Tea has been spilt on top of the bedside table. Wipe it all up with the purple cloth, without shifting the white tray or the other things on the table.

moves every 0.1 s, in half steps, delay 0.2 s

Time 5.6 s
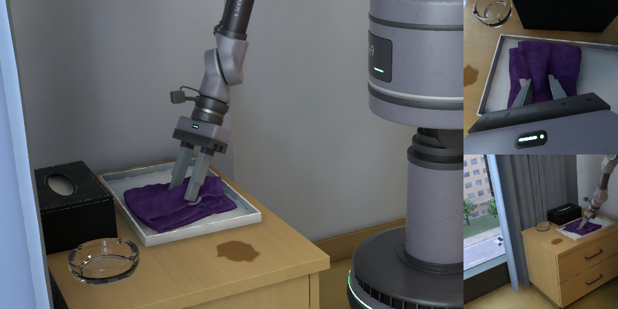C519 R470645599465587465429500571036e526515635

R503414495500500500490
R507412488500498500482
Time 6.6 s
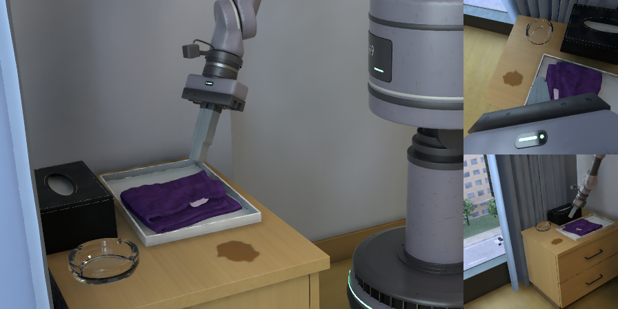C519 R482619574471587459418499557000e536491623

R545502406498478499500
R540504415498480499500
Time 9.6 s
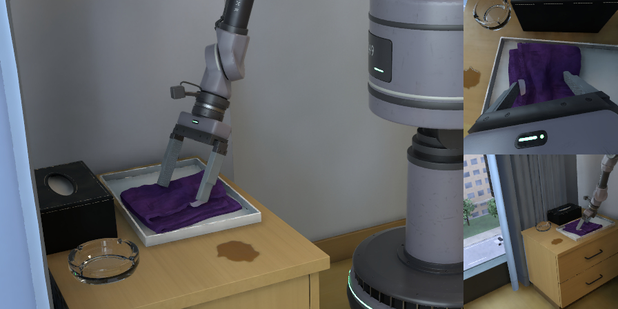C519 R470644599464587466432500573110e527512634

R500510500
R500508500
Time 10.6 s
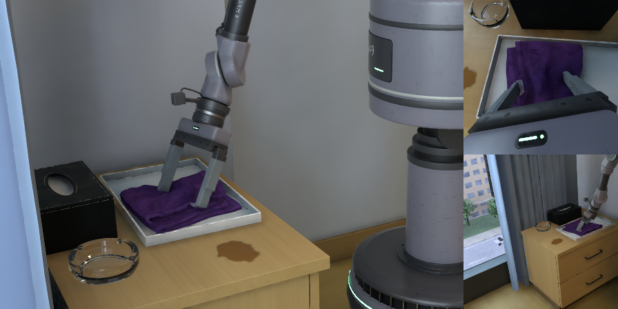C519 R470647599463587466432500573100e527515634

R503508499500498500490
R503508499501498498490
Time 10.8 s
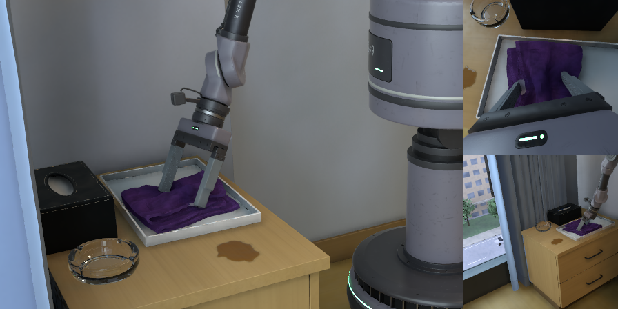C519 R470647599463586465431500573100e527515634

R502508501501498498490
R502508501500498500490
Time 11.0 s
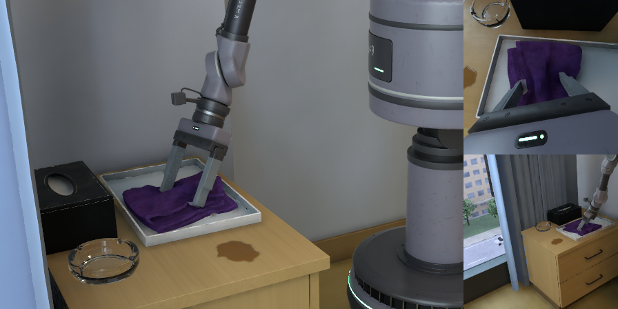C519 R470647599463586465431500572091e527515634

R502508501500498500490
R503508499501498498490
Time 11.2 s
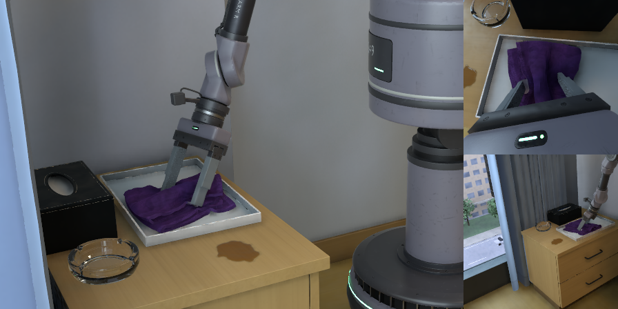C519 R470647599464586465430500572081e527515634

R503508499501498498490
R502508501501498498490
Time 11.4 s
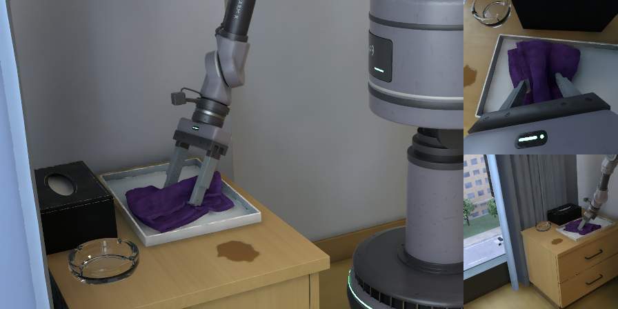C519 R470647599464586465430500571072e527515634

R502508501501498498490
R502508501500498500490
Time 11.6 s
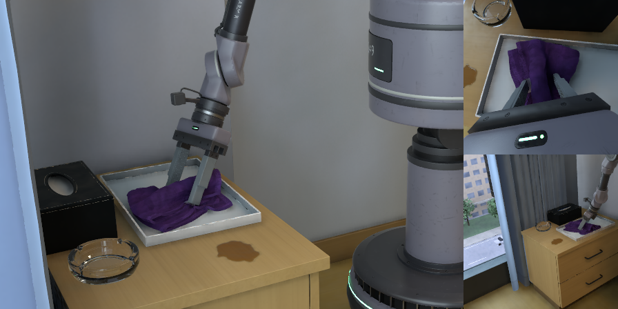C519 R470647599464586465429500571062e527515634

R503508499500500500490
R503508499501500498490
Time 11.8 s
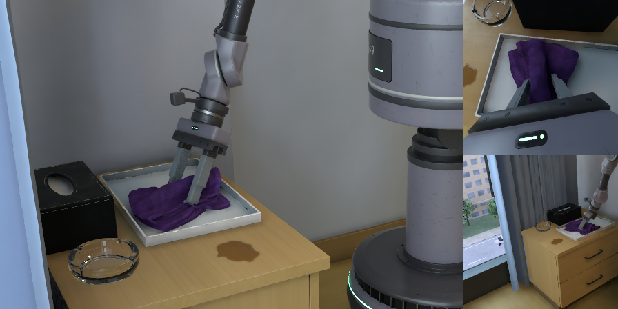C519 R470647599464587465429500570053e526516634

R502508501501498498490
R502508501501498498490
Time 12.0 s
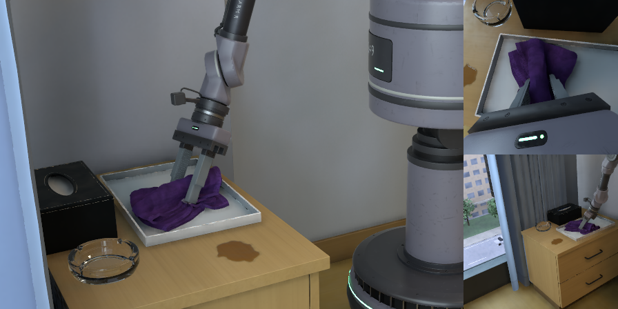C519 R470647599464586465429500570043e526516634

R502508501498498499490
R503508499500500500490
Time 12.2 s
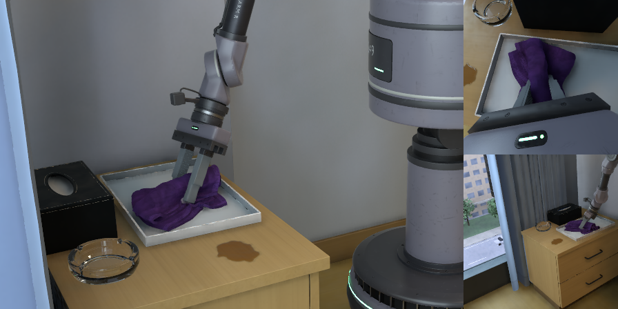C519 R470647599465587464429500570034e526516635

R503508499501500498490
R503508499501500498490
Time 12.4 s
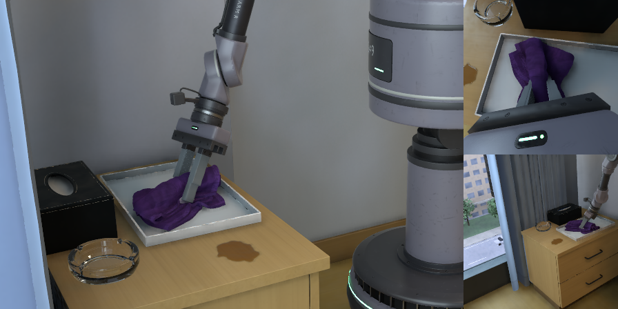C519 R470647599465586464428500570026e526516635

R502508501501500498490
R502508501501500498490
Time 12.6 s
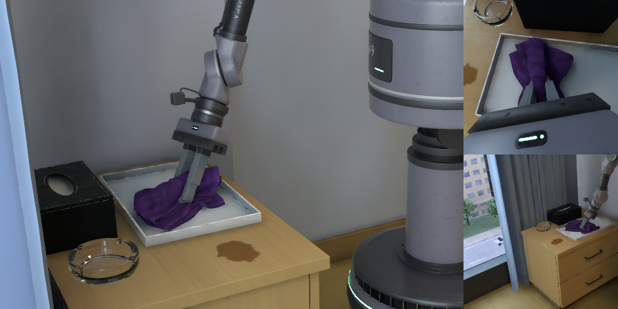C519 R470647599465586464428500570020e526516635

R502508501500500500491
R502508501500500500491
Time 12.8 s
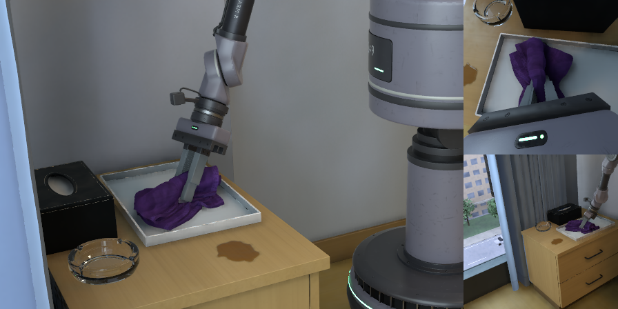C519 R470647599465587464428500570017e526516635

R503508499501500498492
hold
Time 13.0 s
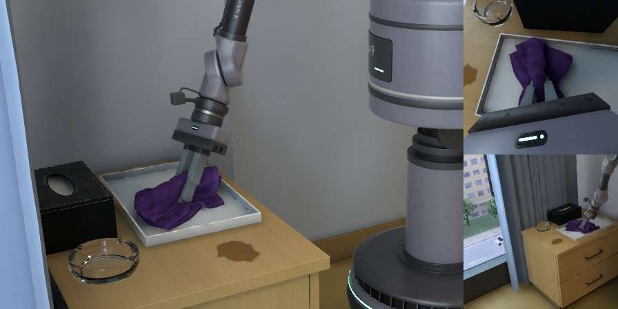C519 R470647599464586464429500570016e526516635

hold
R502506501
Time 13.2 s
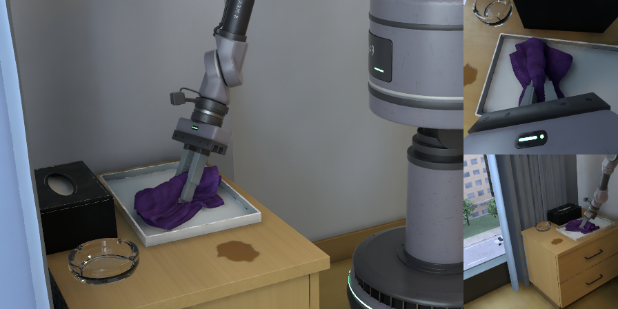C519 R470647599465587464429500570016e526516635

R502498501
R502482501
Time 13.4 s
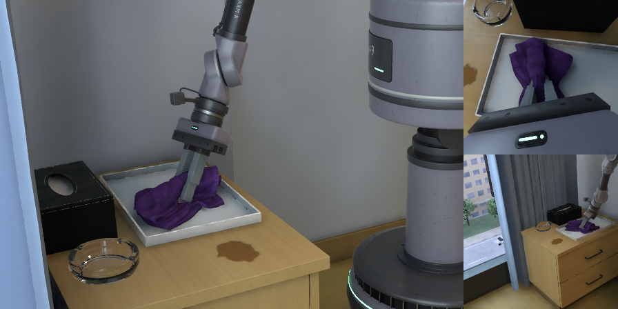C519 R470647599465587464429500570016e526516635

R503454499
R501430498
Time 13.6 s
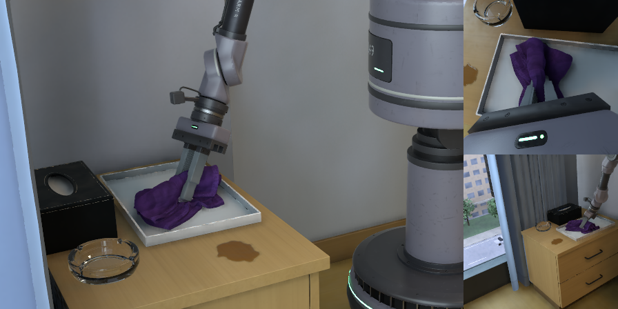C519 R470646599465587464429500570016e526515635

R502418496500498500500
R505414491500496500500
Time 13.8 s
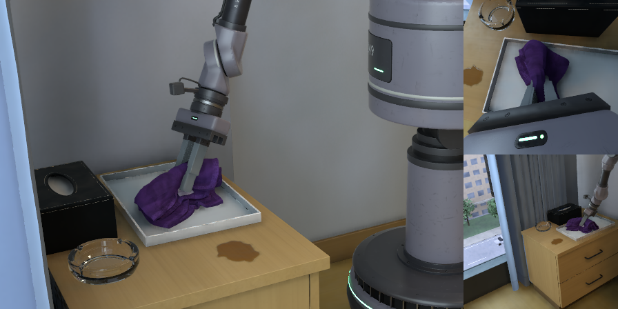C519 R470640599465587464429500570016e527510635

R515424472500494500500
R526440450501490498500
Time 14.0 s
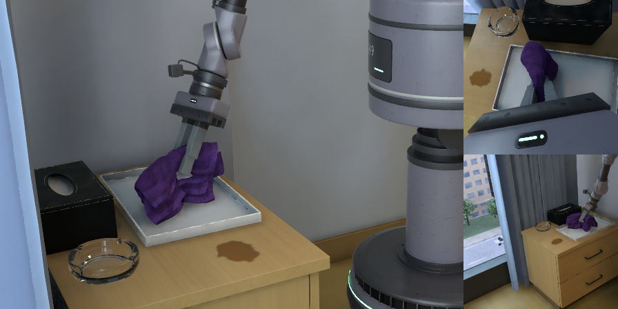C519 R470630599465586464428500570016e528502635

R537464425501484498500
R544486408498478499500
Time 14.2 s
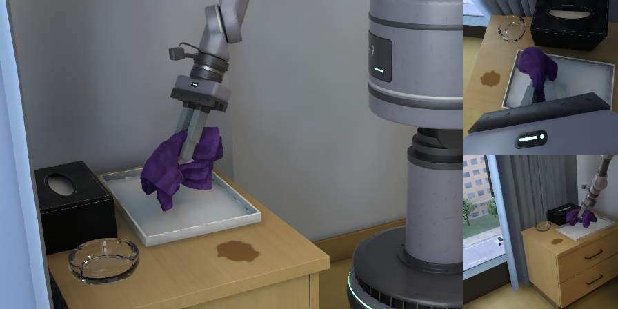C519 R472623595466586463427500568016e530495634

R547496398498478499500
R549498399500478500500
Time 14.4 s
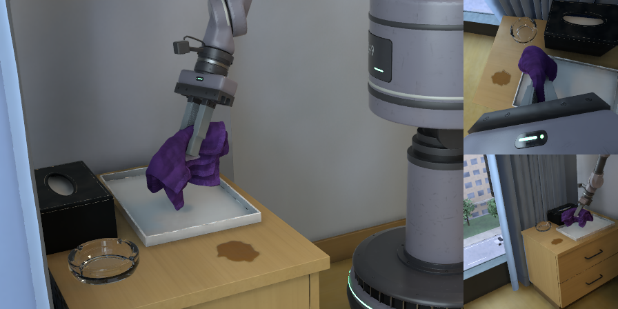C519 R476620586468587462422500563016e533491630

R549500399500478500500
R549500399498478499500
